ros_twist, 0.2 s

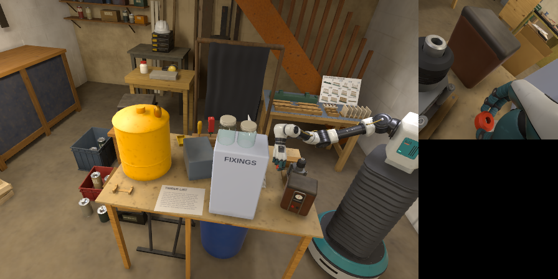R 556 -465 127, 1 -1 -100, 71 71 0, 24, tips 15 27 124, 24 66 125, 6 67 125, -10 42 56, -22 42 51. Base. Camera 1591 31 1038, -55 -61 -57, -76 64 5

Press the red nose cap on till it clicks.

twist: {linear: {x: -0.020, y: 0.021, z: 0.221}, angular: {x: 0.00, y: 0.00, z: -0.03}}
gripper: {position: 0.009}
thumb: {thumb_x: 0.000, thumb_y: 0.000, thumb_z: 0.000}
index: {index_x: 0.000, index_y: 0.000, index_z: 0.000}
middle: {middle_x: 0.001, middle_y: -0.003, middle_z: -0.005}
ring: {ring_x: 0.000, ring_y: 0.000, ring_z: 0.000}
little: {little_x: 0.000, little_y: 0.000, little_z: 0.000}
cmd_vel: {linear: {x: 0.000, y: 0.000}, angular: {z: 0.00}}
